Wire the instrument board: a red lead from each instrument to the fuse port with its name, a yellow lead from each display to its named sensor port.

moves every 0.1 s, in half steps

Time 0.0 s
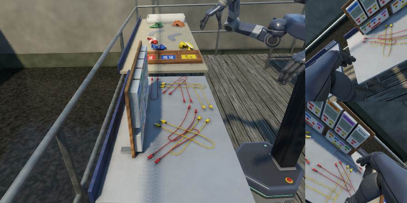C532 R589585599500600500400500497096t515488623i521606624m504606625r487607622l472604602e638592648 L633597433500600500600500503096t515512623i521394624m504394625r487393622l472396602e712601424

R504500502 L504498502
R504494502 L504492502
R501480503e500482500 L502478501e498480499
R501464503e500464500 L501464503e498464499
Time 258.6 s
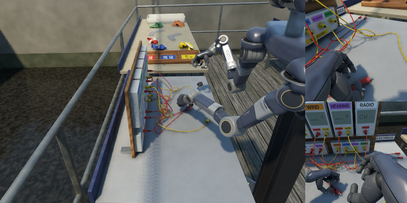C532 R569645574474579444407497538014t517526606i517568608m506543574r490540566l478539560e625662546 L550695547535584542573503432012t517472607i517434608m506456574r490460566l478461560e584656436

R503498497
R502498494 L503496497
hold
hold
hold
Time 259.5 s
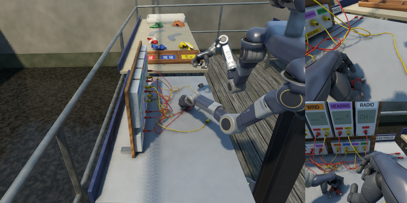C532 R569645574474579444407497538014t517526606i517568608m506543574r490540566l478539560e625663546 L554699553538582544572504431012t517472607i517434608m506456574r490460566l478461560e584655439

L512532512
L504538500
L490528487
L483514478
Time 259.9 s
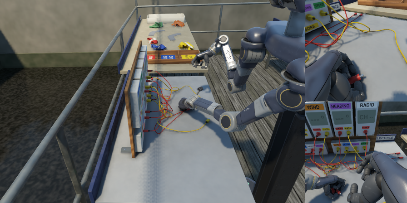C532 R569644573474579444407497538014t517526606i517568608m506543574r490540566l478539560e625663546 L553705553538581544572504431012t518472607i517434608m506456574r490460566l479461560e585653441

L490510478501500498500
L497506488
Lt499500500
hold
hold
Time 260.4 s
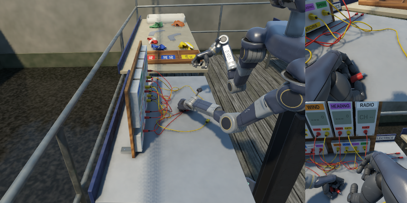C532 R569644573474579444407497538014t517526606i517568608m506543574r490540566l478539560e625663546 L552705551538581545572504431012t518472606i517434608m506457574r490460566l479461560e585654440

L501498494
L499492491t498500500
L498492488
R503496497 L495496487t500501500
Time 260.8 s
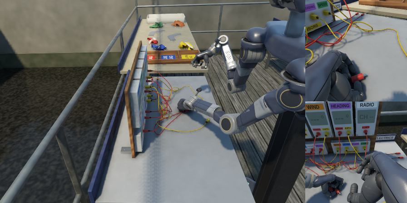C532 R569645574475579444407497538014t517526606i517568608m506543574r490540566l478539560e625663546 L551705550539581544572504431012t517472606i517434608m506457574r490460566l479461560e584655439

L496502489t501500500
L498508495
hold
L503504497
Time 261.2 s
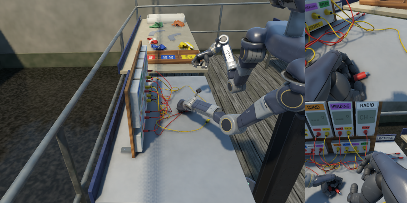C532 R569644573474579444407497538014t517526606i517568608m506543574r490540566l478539560e625662546 L550705549538581545572504431012t518472606i517434608m506457574r490460566l479461559e584655439

hold
L503504497
Lt500496500i501504500
Lt500495500i501505500
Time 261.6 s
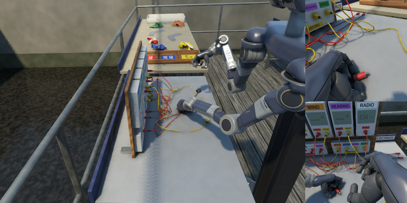C532 R569644573474579444407497538014t517526606i517568608m506543574r490540566l478539560e625662546 L550705549538581545572504431011t518472606i518435608m506457574r490460566l479461560e584655439

hold
Li500505500
Lt499498500i500505500
Lt499498500i500505500
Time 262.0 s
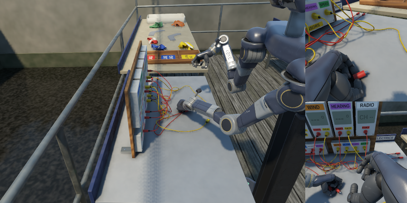C532 R569644573474579444407497538014t517526606i517568608m506543574r490540566l478539560e625662546 L550705549538581545572504431004t518467607i518441608m506457574r490460566l479461560e584655439

Lt500499499i501503499
Lt501491495i502509495m500500497r500500497l500500498
Lt501484492i503515491
Lt501483491i503516490m500500497r500500497l501500497
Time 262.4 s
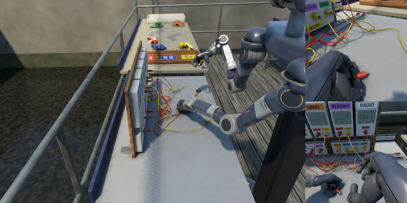C532 R569644574474579444407497538014t517526606i517568608m506543574r490540566l478539560e625663546 L550706549538581545572504431001t518466606i519443607m506456572r490460564l479461558e584655439

L504500495m500500497r500500497
L504480495t502483491m500500497r500500497l501499497
L503456493501496498500m500500497r500500497
L495432481500486500500t502485492i503514491m500500497r500500497l500500498
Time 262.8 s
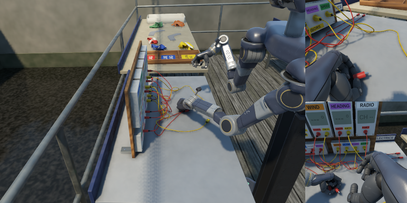C532 R569644574474579444407497538014t517526606i517568608m506543574r490540566l478539560e625663546 L550701549538581545573504431001t517465606i519443608m506456568r490460561l479460555e584656437

L490424463500476500500t501490495i502510494m500500497r500500497l500500498
L486428452500468500500t501492496i502509496m500500497l500500498
L483438447499464502500t501490495i502510495m500500497r500499498l500499498
L482446446497464501500t502488494i502512493m500499498
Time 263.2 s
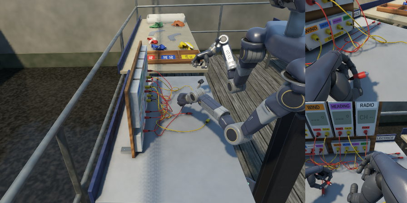C532 R569644573474579444407497538014t517526606i517568608m506543574r490540566l478539560e625662546 L547686540527581552586504449001t517466606i519443608m506456564r491460558l479460552e589662429

L481452448498464499500t502487493i502513492m500499498r499499499
L480456450500464500500t502485492i503515491m500499499r499499499l500499499
L482458451499464502500t502483491i503516490
L482460451497462501500t502483490r500499499
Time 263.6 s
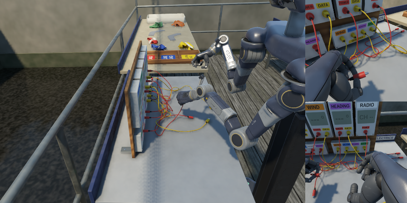C532 R569644574474579444407497538014t517526606i517568608m506543574r490540566l478539560e625662546 L541677529512581557597504474001t517466606i519443608m506455563r490459557l478459551e594665426

L481464453498462499500r500498499
L479468456498464499500
L479472458497464501500
L476474459499464502500
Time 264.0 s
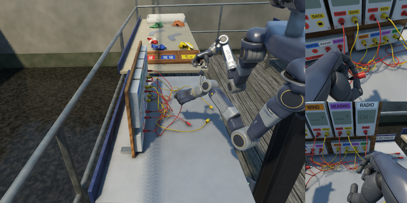C532 R569644573474579444407497538014t517526606i517568608m506543574r490540566l478539560e625662546 L536670519496582557600504503001t517466606i520443608m506455563r490457556l478458551e595665427

L476478459500464500500
L479480458498464499500t502485492i502514491
L479484456498464499500t502490495i501510494m500500499
L480490455498464499500t502493496i501508496
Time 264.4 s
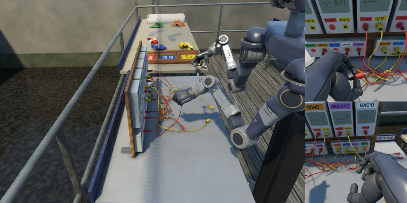C532 R569644574474579444407497538014t517526606i517568608m506543574r490540566l478539560e625662546 L530666510481582553595503530002t517466606i519443608m506455562r490457556l478458551e595664429

L481494453498464499500
L483500449497464501500
L484506445497464501500m500500501
L488512442498464499500
